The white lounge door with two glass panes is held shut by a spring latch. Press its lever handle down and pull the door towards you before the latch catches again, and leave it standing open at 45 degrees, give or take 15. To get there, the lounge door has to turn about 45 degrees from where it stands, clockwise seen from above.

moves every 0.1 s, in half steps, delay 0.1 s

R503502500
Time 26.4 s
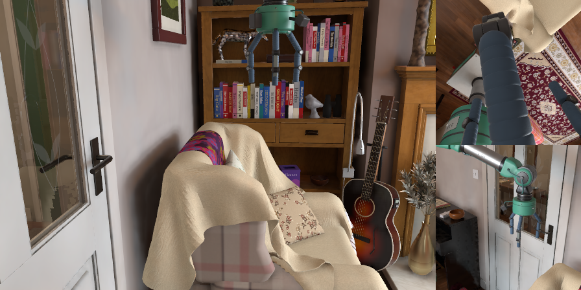C514 R538522500500600500512500599128e585411386

R494502495499502501500
R481500485499504504494
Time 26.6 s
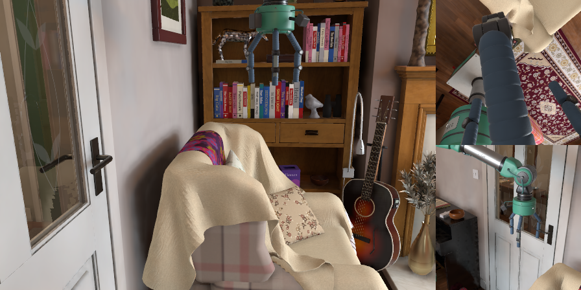C514 R537522500500600500512500599128e585411386

R462498474500506506500
R446498465500508508496
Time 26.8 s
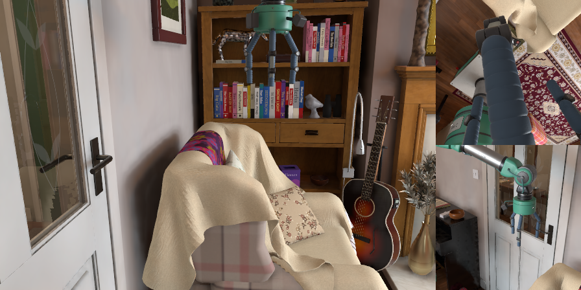C514 R533522497498600500514501599122e584410384

R430500458499510510500
R421500453498512511495
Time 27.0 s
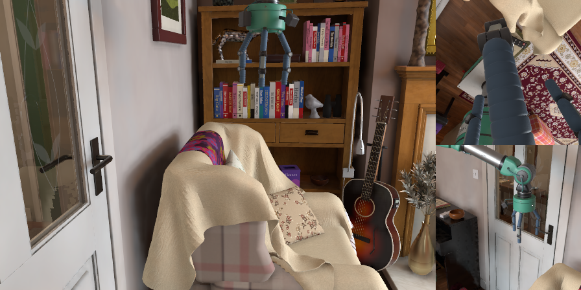C514 R525522493495600500518501598117e583409381

R415500448498512514500
R414502449498512514495
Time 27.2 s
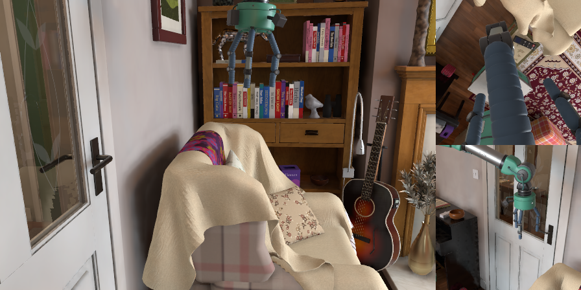C514 R515522488490600500523502597112e582409379

R414502449497512516500
R411502450497514516495
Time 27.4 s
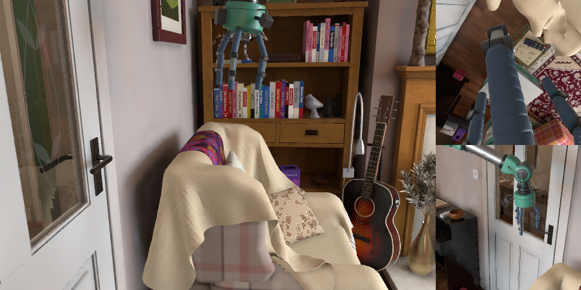C514 R506522482485599500527504596107e580408376

R414502449498514514500
R412506451498512514495
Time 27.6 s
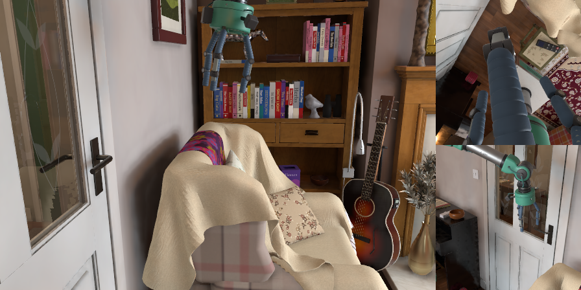C514 R496522477481598500532506594102e579408374

R412510451497512516500
R414510452497512516496
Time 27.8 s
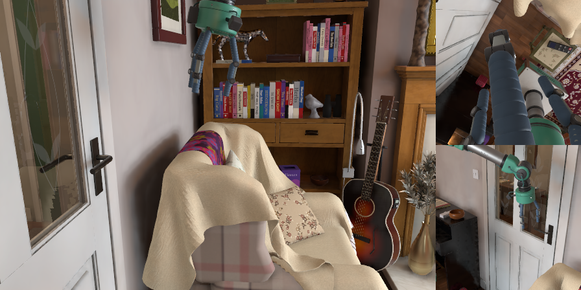C514 R486523471476597500536509593096e577408372

R413512454498514514500
R413514454498514514495
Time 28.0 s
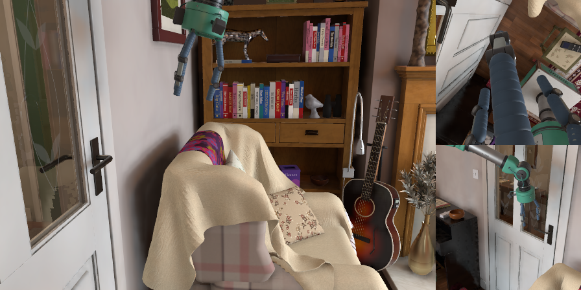C514 R476524466472596501540511591092e575408371

R411520455499512516500
R413524459499512516495
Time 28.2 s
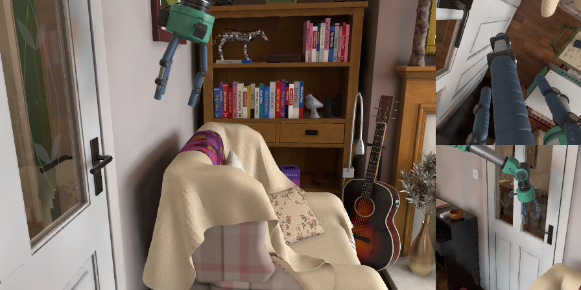C514 R466526461467594502544514589087e572409369

R413530462497514516500
R414536464497514516496
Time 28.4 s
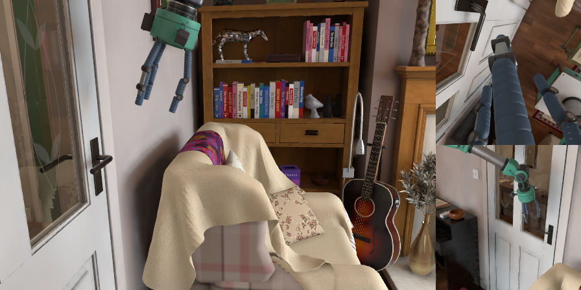C514 R456530457463593503548517586082e569410369

R423542472498512514500
R435548479499510513500
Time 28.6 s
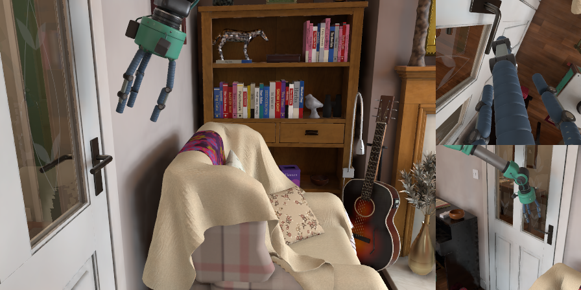C514 R448534453459591504552520583077e565412370

R453546490501508511500
R470538497500506508500
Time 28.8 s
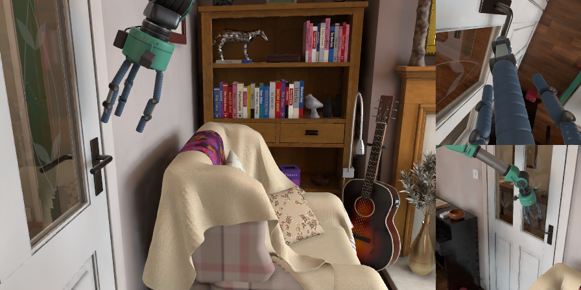C514 R442539452456590505553522582077e562414371

R484524499499504507500
hold
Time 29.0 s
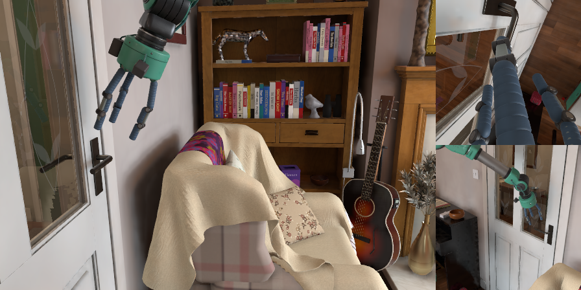C514 R439542452454589506554523581077e560415372

hold
hold
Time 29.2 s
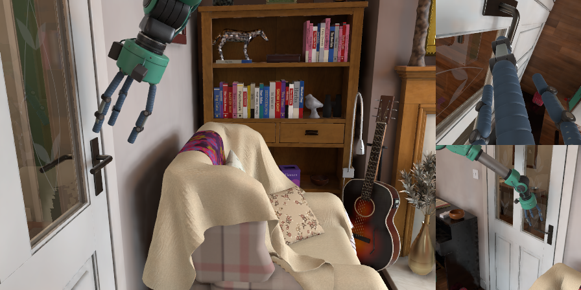C514 R439542452453588506554523581077e561415372

R501502501
hold
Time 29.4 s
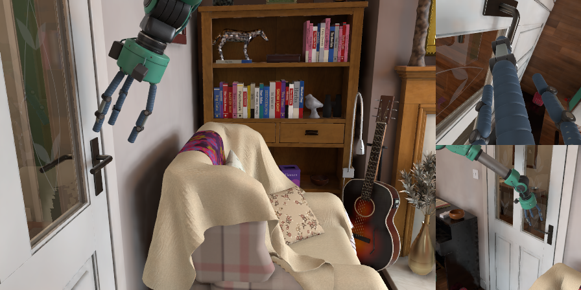C514 R439542452453588506554524581077e561415372

R500506500500500500494
R487528502
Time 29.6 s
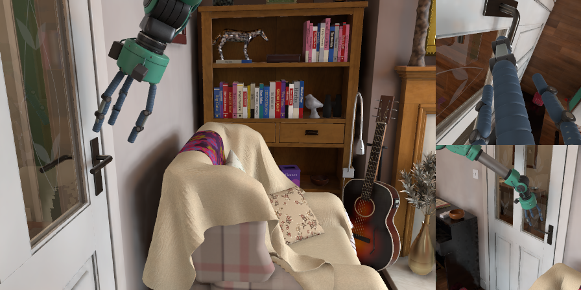C514 R439543452453588506554523581077e560415372

R473554503500500500484
R462578506
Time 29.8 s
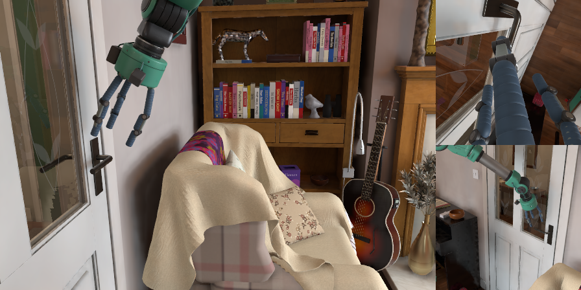C514 R436548453454589505554523581074e557418374

R459584506
R463574505
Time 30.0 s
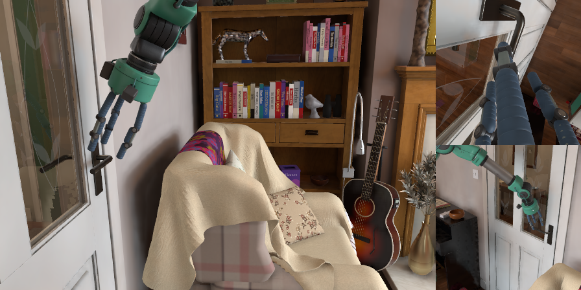C514 R431557453454589505554523581061e551423378

R472560502
R480542501
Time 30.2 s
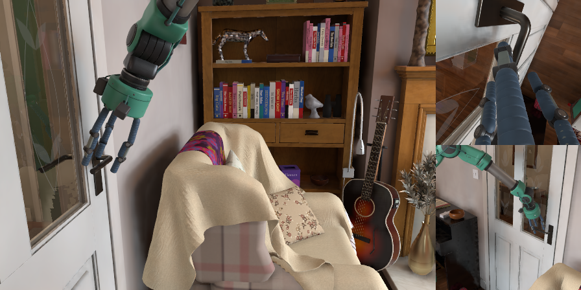C514 R428564454454589505554523581062e546427381

R487528502
R496512502
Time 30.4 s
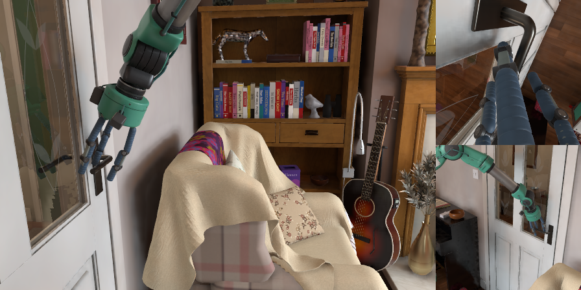C514 R426568454454589505554523581062e544429382

hold
hold
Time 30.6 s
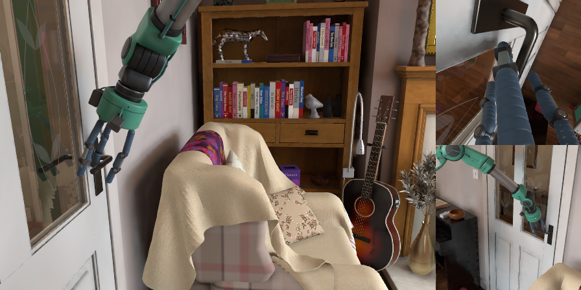C514 R426568454454588506554523581062e544429382

hold
hold
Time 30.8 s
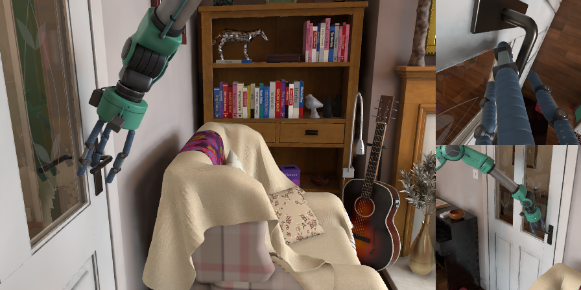C514 R426568454454588506554523581062e544429382

hold
R504500498
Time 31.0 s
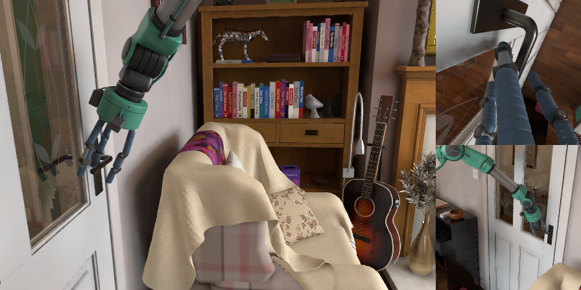C514 R426568454454588506554523581061e544429382

hold
hold
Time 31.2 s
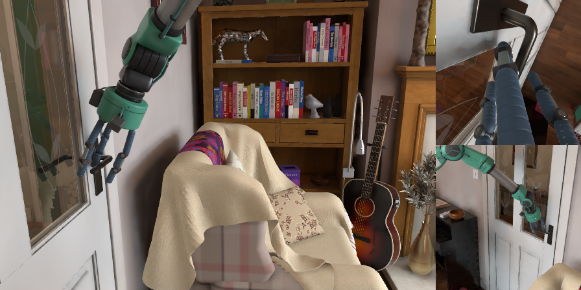C514 R426568454453588506554523581062e544429382

hold
R504502501500498500460
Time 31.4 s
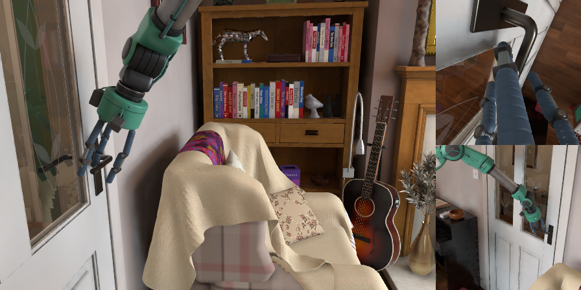C514 R426568454454588506554523581061e544429382

R504500501500498500460
R503500500500500500460
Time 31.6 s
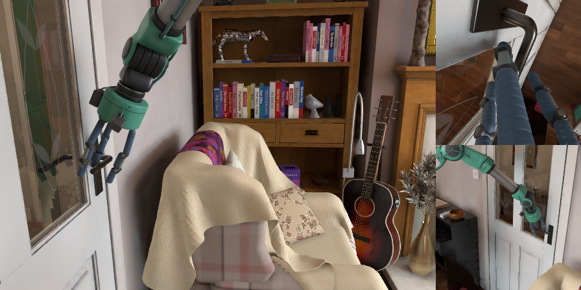C514 R426568454454588505554523581057e544429382

R503500497500500500460
R503502500500500500464
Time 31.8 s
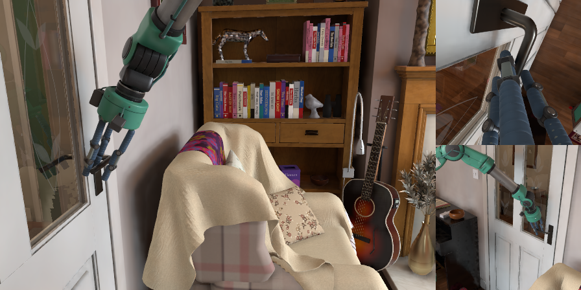C514 R426568454453588506554523581022e544429382

R504502498
R503506500503502500500
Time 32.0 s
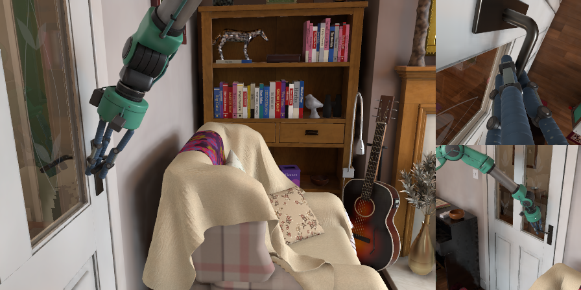C514 R426568454454588505554523581022e544429382

R504514501517500499500
R503522503530500497500
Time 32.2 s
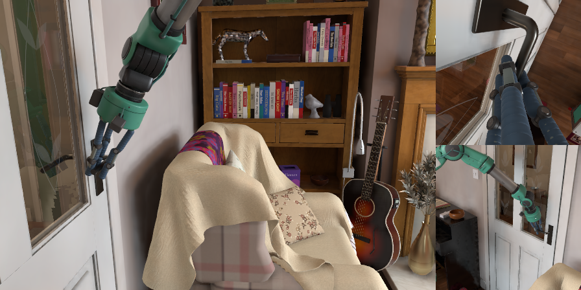C514 R426569454454588510554518582021e544428380

R503522505530500497500
R503520505525500499500
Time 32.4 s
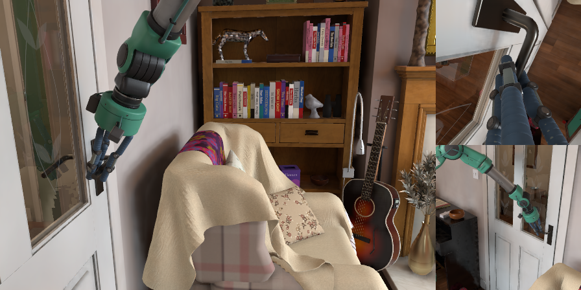C514 R426571455455587521554507584021e543427378

R503518505524500497500
R503516505521500497500
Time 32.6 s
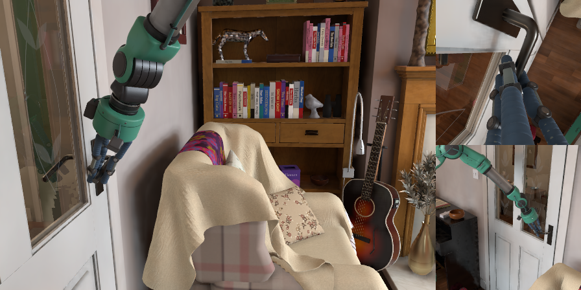C514 R426572455456585529554499584021e542427376

R503514505517500499500
R503514505517500499500
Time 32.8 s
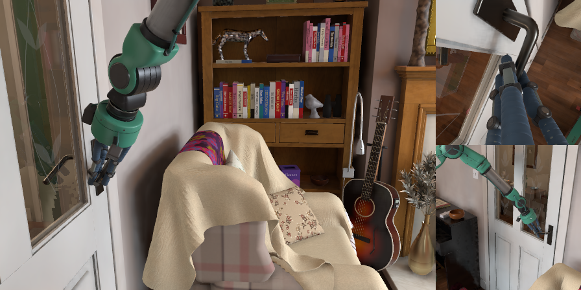C514 R426574456457583535554492584021e541427375

R503514505517500499500
R502516507520500499500
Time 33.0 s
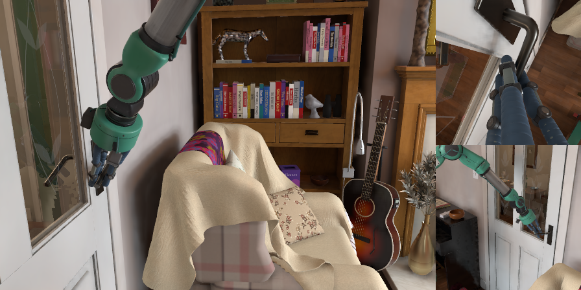C514 R426575456457581541554487583021e542431372

R503518508523500499500
R505520510524500497500
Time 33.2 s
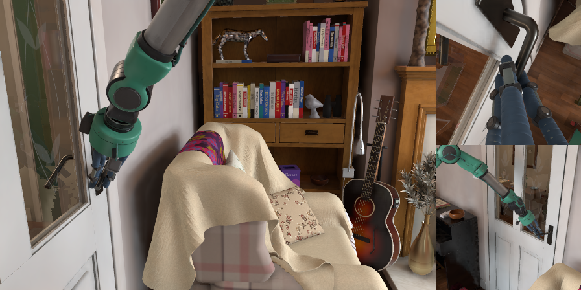C514 R426576457458577547554479582021e545438368

R508520512528500496500
R507524517534500495500
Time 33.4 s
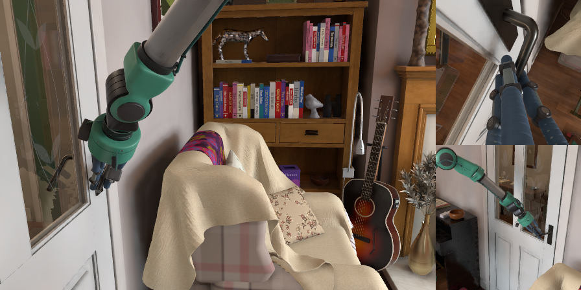C514 R426577458459572555554470579021e549447364

R512520514528502496500
R523516507514502496500
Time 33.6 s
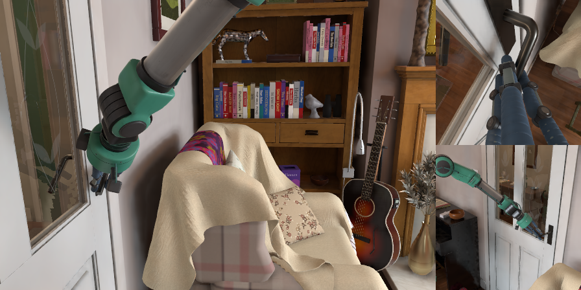C514 R426578459460566563555462575022e551455361

R541518505507504495500
R564518498504506496500
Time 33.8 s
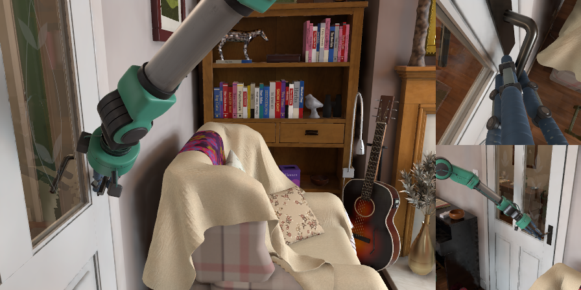C514 R429578458461566565556462573022e554455359

R582516490498510496500
R598512481489514498500
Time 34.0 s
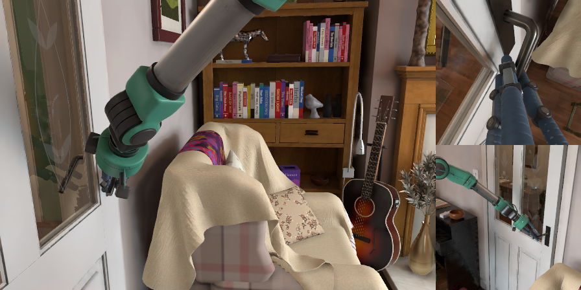C514 R437578456464566566560462570022e558454357

R605506470480514501500
R607502462473516506500
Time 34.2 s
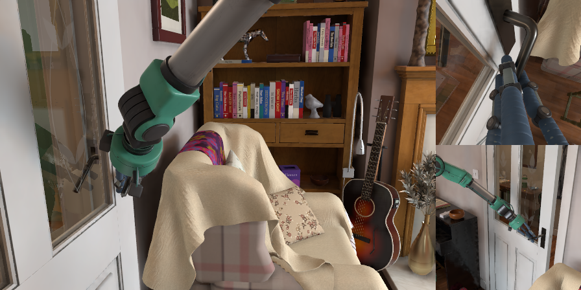C514 R448577453468571563565468569022e564448354

R604498456471516509500
R601496453471516509500
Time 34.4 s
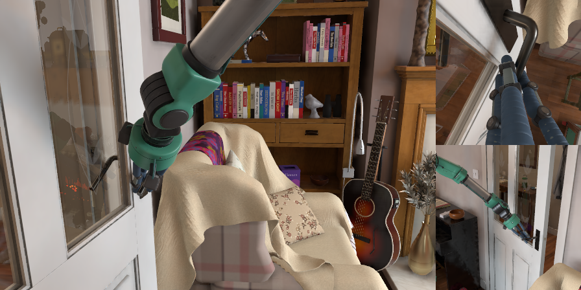C514 R459575448469577556571479568021e571439352

R598496451471516509500
R595494448471516511500
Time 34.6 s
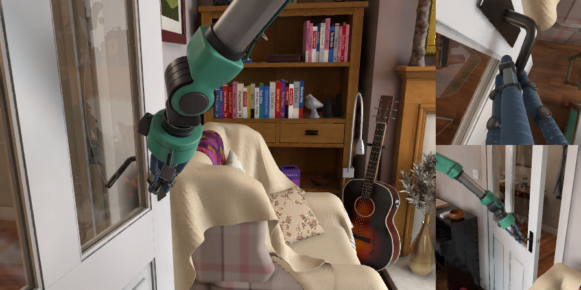C514 R470573442469581549576490564021e577430350

R592494445472516513500
R589494446474516511500
